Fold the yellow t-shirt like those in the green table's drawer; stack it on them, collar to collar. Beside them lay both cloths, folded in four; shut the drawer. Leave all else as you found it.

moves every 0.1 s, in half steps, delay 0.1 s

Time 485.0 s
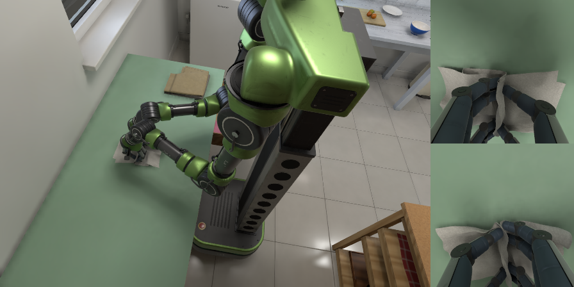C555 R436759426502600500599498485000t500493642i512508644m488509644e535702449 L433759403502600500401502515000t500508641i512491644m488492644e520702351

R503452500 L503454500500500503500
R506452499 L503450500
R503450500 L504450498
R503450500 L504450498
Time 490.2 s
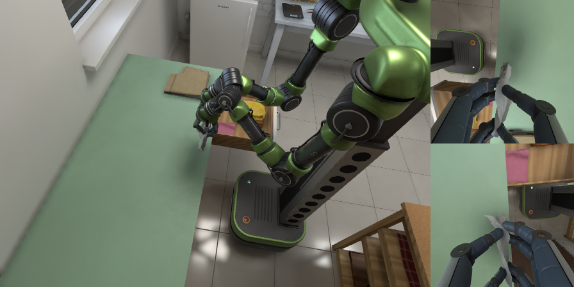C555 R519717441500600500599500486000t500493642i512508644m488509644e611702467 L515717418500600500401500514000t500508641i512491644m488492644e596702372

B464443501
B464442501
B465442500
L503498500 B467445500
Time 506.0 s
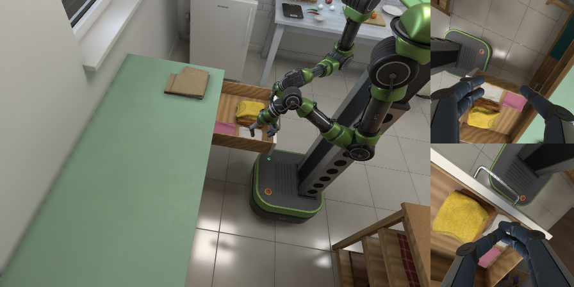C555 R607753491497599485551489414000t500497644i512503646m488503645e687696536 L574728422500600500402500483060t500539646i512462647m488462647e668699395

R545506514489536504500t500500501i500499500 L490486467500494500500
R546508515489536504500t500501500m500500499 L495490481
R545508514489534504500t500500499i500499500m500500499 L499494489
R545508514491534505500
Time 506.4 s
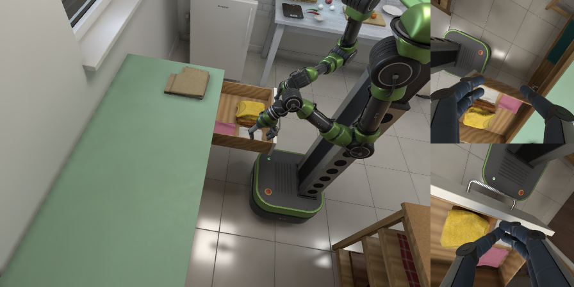C555 R614755493491598481533485407000t500496645i512504647m488504646e692693541 L573726418500600500402500480060t500539646i512462647m488462647e667700397

R545508514491534505500t500501499i500499499m500499500
R543510513491536505500t500502500i500498499m500498500
R541512512491534505500
R538516509491532505500
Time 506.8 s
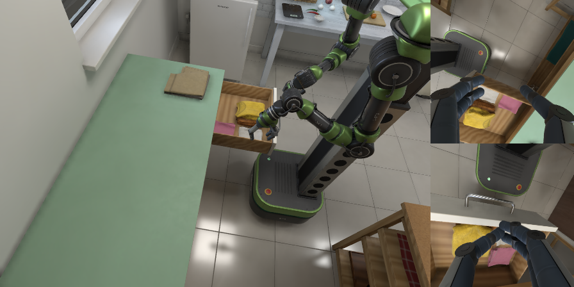C555 R621756495484596478515481403000t500495645i512504646m488504646e695689548 L573726418500600500402500480060t500539646i512462647m488462647e668700397

R534520508491530505500i500499499
R530530503494526505500t500501499
R528540504495522506500
R523548500496516505500
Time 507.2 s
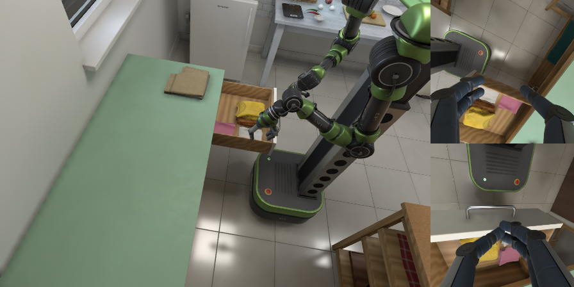C555 R626760496477595477501477403000t500496645i512504646m488504646e694686555 L573726418500600500402500480060t500539646i512462647m488462647e668700397

R516552499496514505500t500502499i500497499
R508554499
R503554500
R500550500500502503500
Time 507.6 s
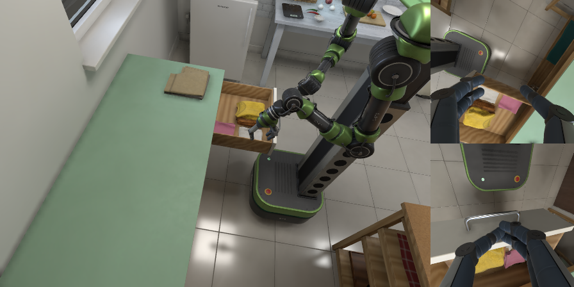C555 R628769496474594477496475403000t500496645i512503646m488504646e691686557 L573726418500600500402500480060t500539646i512462647m488462647e668700397

R497544500
R497534500
R497526500
R498516499
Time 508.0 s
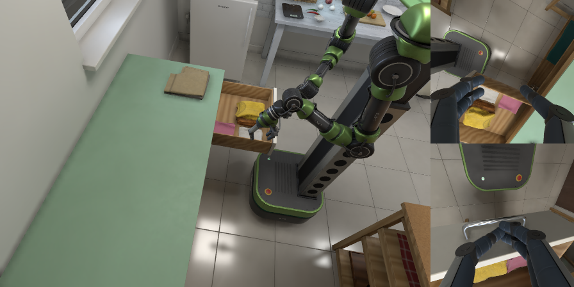C555 R627775496473594478495476403000t500496645i512503646m488504646e689688556 L573726418500600500402500480060t500539646i512462647m488462647e668700397

hold
hold
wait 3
R494500501502500501500i500499499
R489500501
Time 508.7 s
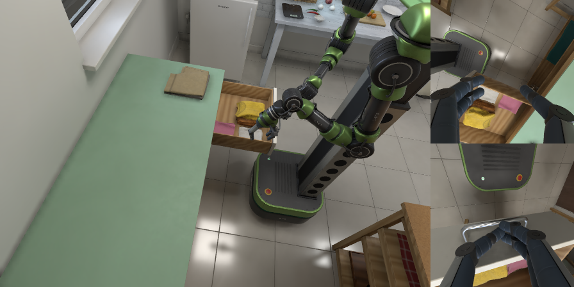C555 R627776496473594478495476403000t500496645i512503646m488504646e689688555 L573726418500600500402500480060t500539646i512462647m488462647e668700397

R483500502500500503500
R480498503500500503500
R480498503i500498499
R478500503503500502500
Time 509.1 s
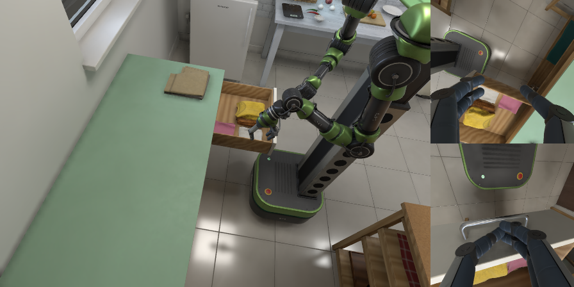C555 R624776496472593478496476403000t500496644i512504646m488504646e691689552 L573726418500600500402500480060t500539646i512462647m488462647e668700397

R475500503503500502500
R472500504
R466500504502500504500
R456500504
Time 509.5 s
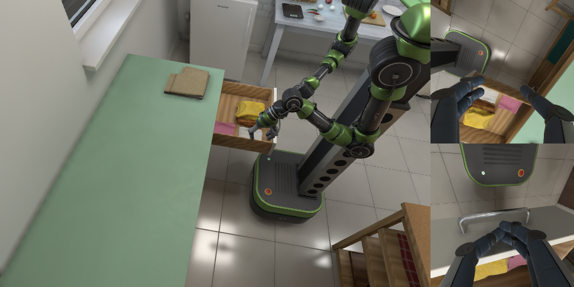C555 R621776497471594479496477403000t500496644i512504646m488505646e693690549 L573726418500600500402500480060t500539646i512462647m488462647e668700397

R445500506502502507500
R440500506502502507500 L497502500
R437500507504502508500
R434500507504502508500
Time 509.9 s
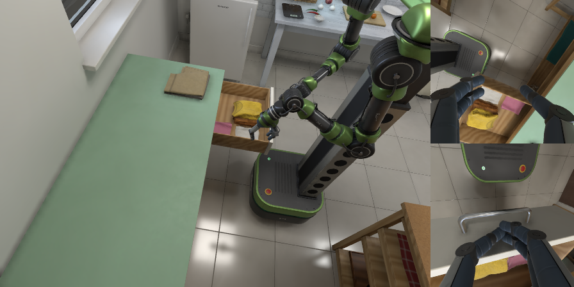C555 R615776498469593480497478402000t500496644i512504646m488505646e694692542 L573726418500600500402500480060t500539646i512462647m488462647e668700397

R434500507504502508500
R434500507504502508500
R435500506504502508500
R434500507
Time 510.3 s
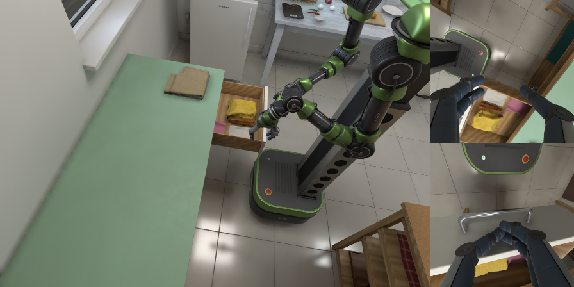C555 R606776499466592482497480402000t500496644i512504646m488505646e692694535 L573726418500600500402500480060t500539646i512462647m488462647e668700397

R434500507505502506500
R434498507504502508500
R434500507504502508500
R434498507504502508500
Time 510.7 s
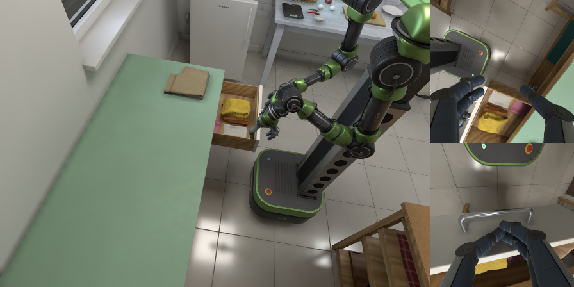C555 R597777501463592485497482402000t500496644i512504646m488505646e689697530 L573726418500600500402500480060t500539646i512462647m488462647e668700397

R434500507
R434498507504504508500
R434498507
R434498507504504508500
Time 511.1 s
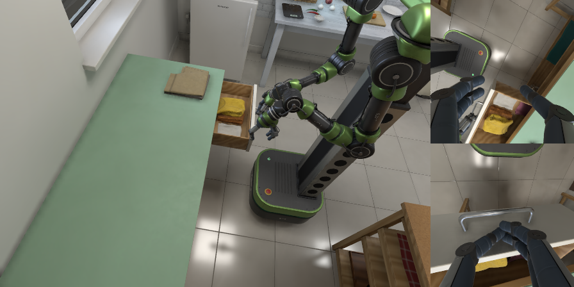C555 R588777502461591487497484401000t500496644i512504646m488506647e684699525 L573726418500600500402500480060t500539646i512462647m488462647e668700397

R434498507504502508500
R434498507504502508500
R434498507504502508500
R434498507
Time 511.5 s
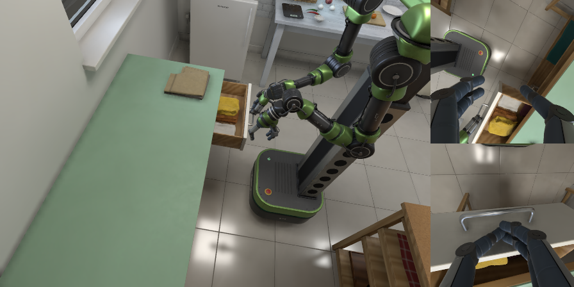C555 R580777503458590489496486401000t500496644i512504646m488506647e678701522 L573726418500600500402500480060t500539646i512462647m488462647e668700397

R434498507502502507500
R434498507504502508500
R434498507504502508500
R434498507504504508500
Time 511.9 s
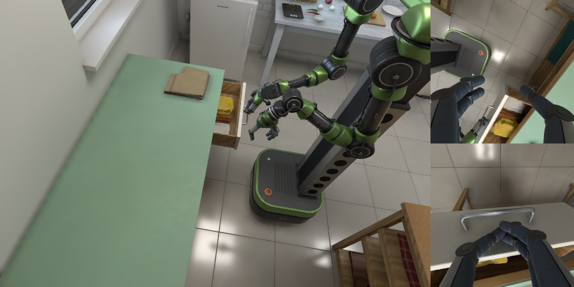C555 R571777504456589490496488401000t500496644i512504646m488506646e672702519 L573726418500600500402500480060t500539646i512462647m488462647e668700397

R434498507504504508500i500498500
R434498507
R433498509504502508500
R433498509504502508500
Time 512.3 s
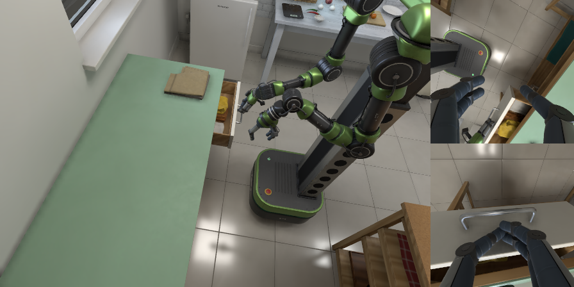C555 R562777505453588493495489401000t500496644i512504647m488506646e666703516 L573726418500600500402500480060t500539646i512462647m488462647e668700397

R435498508503502510500
R435498508
R438498508502502507500
R441498508502502507500
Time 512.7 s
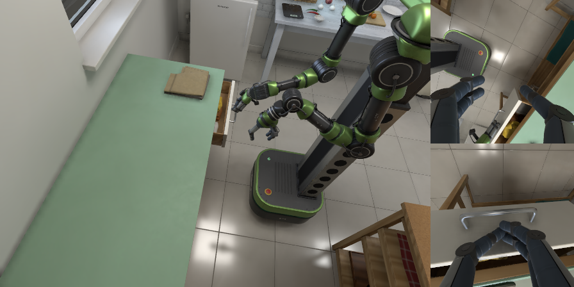C555 R553777507450587494495491401000t500496644i512504647m488506647e659703514 L573726418500600500402500480060t500539646i512462647m488462647e668700397

R447498507502502507500
R452498506502502507500
R458496506
R462496504502502504500
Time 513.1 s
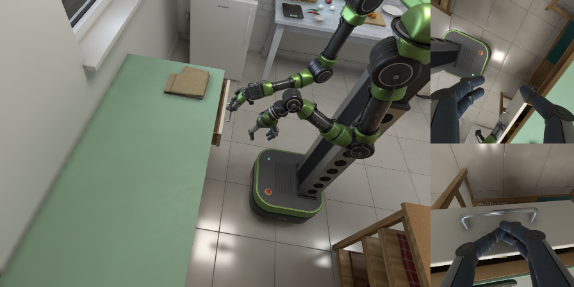C555 R547777508448586496495492400000t500496644i512504647m488506647e654703513 L573726418500600500402500480060t500539646i512462647m488462647e668700397

R466496504
R469496504502502504500
hold
hold
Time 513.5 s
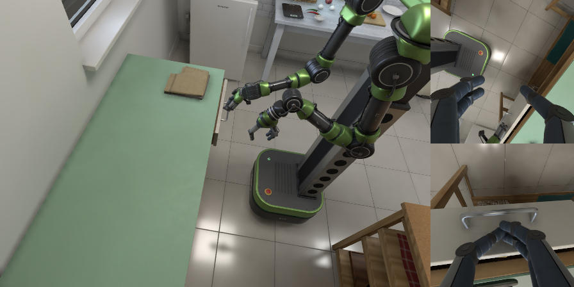C555 R543777508448585497495493400000t500496644i512504647m488506647e651703512 L573726418500600500402500480060t500539646i512462647m488462647e668700397

R487496500
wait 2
R484496501
R479496501
R475496503
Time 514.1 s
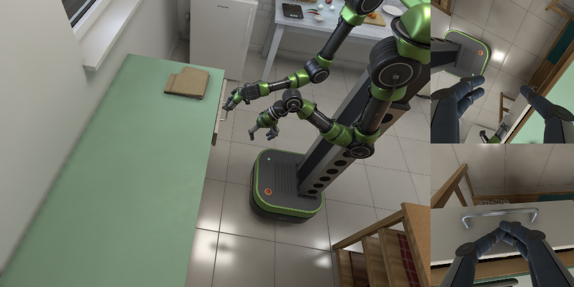C555 R542777508448585497495494400000t500496644i512504647m488506647e650703512 L573726418500600500402500480060t500539646i512462647m488462647e668700397

R472496504
R472496504
R473496502
R475496503
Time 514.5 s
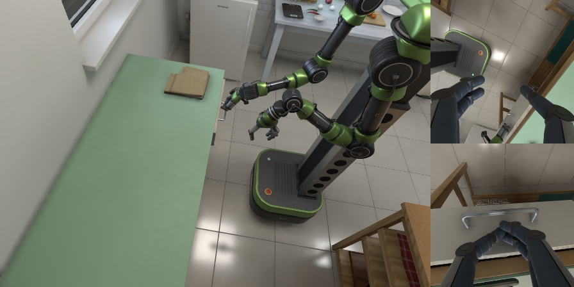C555 R540777509448585497495494400000t500496644i512504647m488506647e647702511 L573726418500600500402500480060t500539646i512462647m488462647e668700397

R476496502
R478496503
R479496501
R480496503
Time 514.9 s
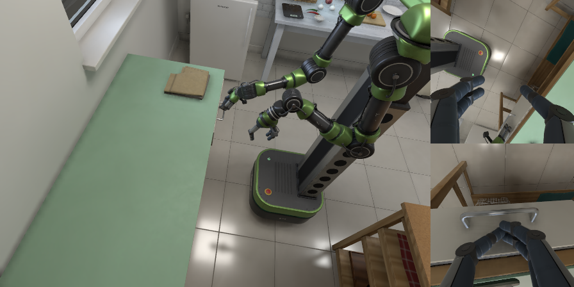C555 R537777509448585497495494400000t500496644i512504647m488506647e645702511 L573726418500600500402500480060t500539646i512462647m488462647e668700397

hold
R484496501
hold
hold
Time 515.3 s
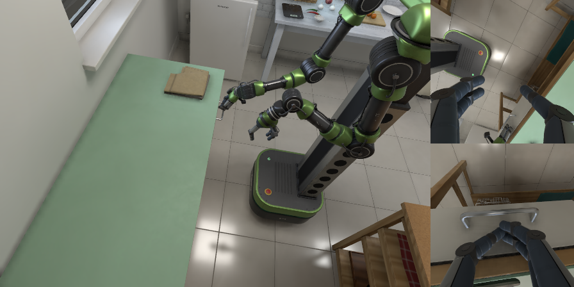C555 R536777509448585497495494400000t500496644i512504647m488506647e645702511 L573726418500600500402500480060t500539646i512462647m488462647e668700397

R486496502
hold
R483496502
hold
R482496501
R480496503
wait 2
R493492500 Lt500504500i500496500m500496500
R507488498 Lt500510500i500490500m500490500
R528478494499500502500
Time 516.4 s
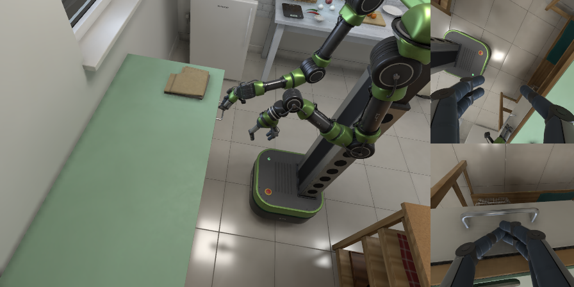C555 R536777509448585497495494400000t500496644i512504647m488506647e645702511 L573726418500600500402500480063t500541646i512461647m488461647e668700397

R550468493500498497500
R569460492503492490500
R570452494505486484500t500502500
R569448495507482480500
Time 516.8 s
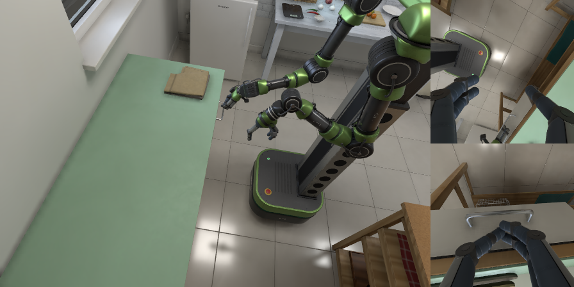C555 R543772508450586497497494400000t500496644i512504647m488505646e654703513 L573726418500600500402500480079t500549646i512453647m488453647e668700397

R564446499506482479500t500501500
R560448501507480480500t500491501i500509501m500509501
R556450503506478482500t500476503i500529502m500526502
R553452503508474483500t500458501i500541501m500539501
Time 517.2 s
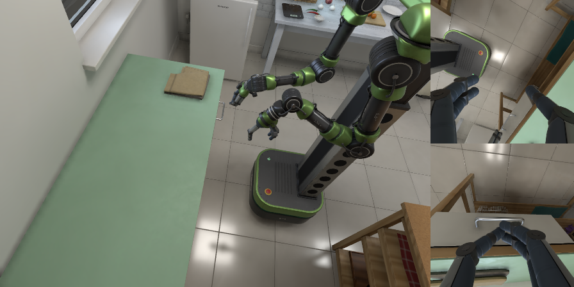C555 R554764508460592495507498400000t500492645i512507647m488508647e661703515 L573726418500600500402500480079t500549646i512453647m488453647e668700397

R552452505507474485500i500534499m500531500
R551452506507474485500t500476498i500522498m500523498
R550454508507474485500
R548454507507474485500
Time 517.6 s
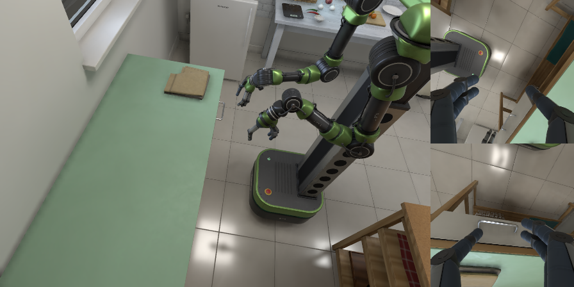C555 R562757509469595494521500402073t500454646i512544647m488543648e667703516 L573726418500600500402500480079t500549646i512453647m488453647e668700397

R550456508508474483500
R548456509509474485500
R548456509508472486500
R547456508508472486500
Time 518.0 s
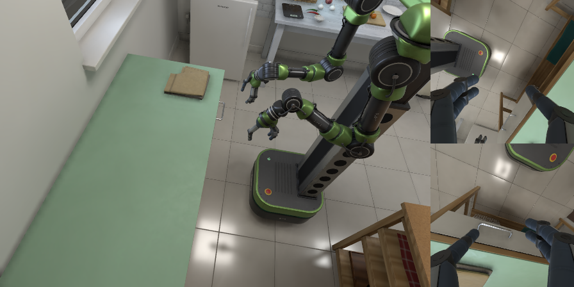C555 R570750510478597494535502406078t500452646i512547647m488547647e672702517 L573726418500600500402500480079t500549646i512453647m488453647e668700397

R547456508507474485500
R545456510507474485500
R543456510507474485500
R544458511507474485500
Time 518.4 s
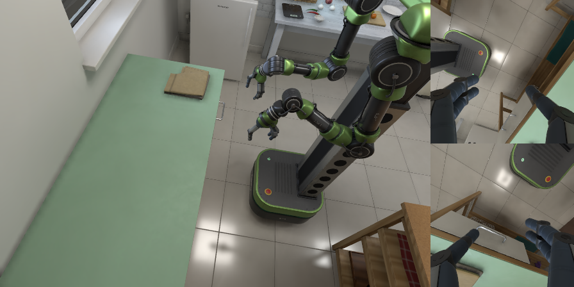C555 R577743511487599495549502413079t500452646i512547647m488547647e676701518 L573726418500600500402500480079t500549646i512453647m488453647e668700397

R543458510507474485500
R540462510508476486500
R534466508507478488500
R527474508506482489500
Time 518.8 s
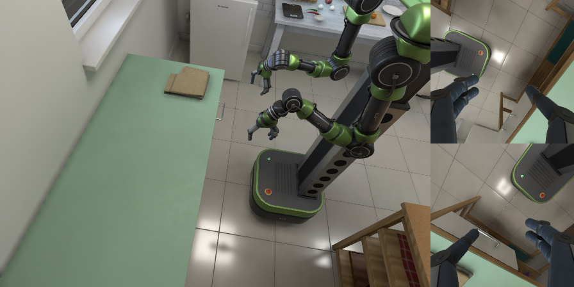C555 R584737513495600498560501420079t500452646i512547647m488547647e679701519 L573726418500600500402500480079t500549646i512453647m488453647e668700397

R520480507503486492500
R512486504
hold
hold
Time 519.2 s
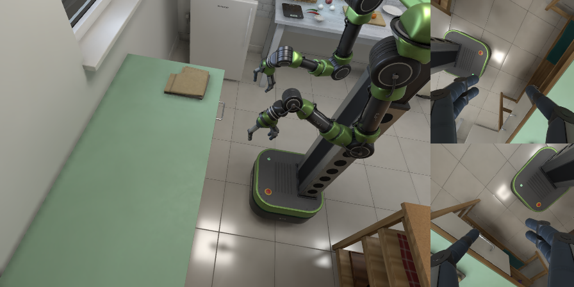C555 R587733514499600500566500425079t500452646i512547647m488547647e680701519 L573726418500600500402500480079t500549646i512453647m488453647e668700397

hold
hold
hold
hold
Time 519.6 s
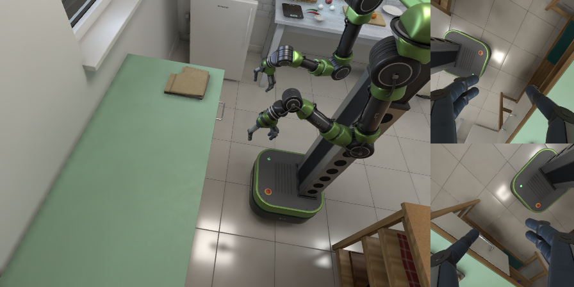C555 R587733514500600500566500425079t500452646i512547647m488547647e680701519 L573726418500600500402500480079t500549646i512453647m488453647e668700397

hold
hold
hold
hold
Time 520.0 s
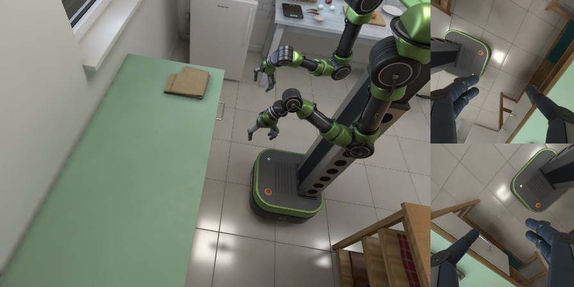C555 R587733514499600500566500425079t500452646i512547647m488547647e680701519 L573726418500600500402500480079t500549646i512453647m488453647e668700397

done
